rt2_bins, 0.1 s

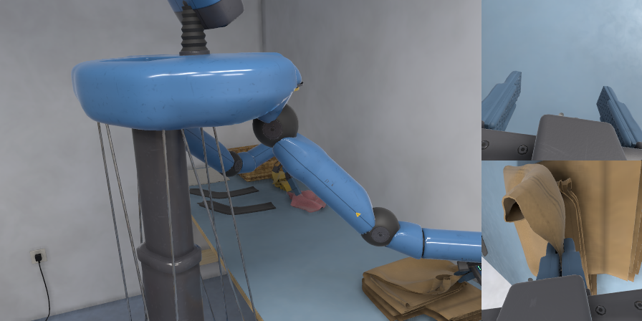R 435 -593 115, 40 57 -72, -30 -66 -69, 7. L 664 63 178, -5 -56 -83, -100 9 0, 93. Base. Camera -759 -823 788, 73 63 -28, 64 -76 -5

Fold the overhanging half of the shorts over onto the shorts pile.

0 127 126 127 129 127 128 244 128 128 128 128 128 128 4 128 128 128
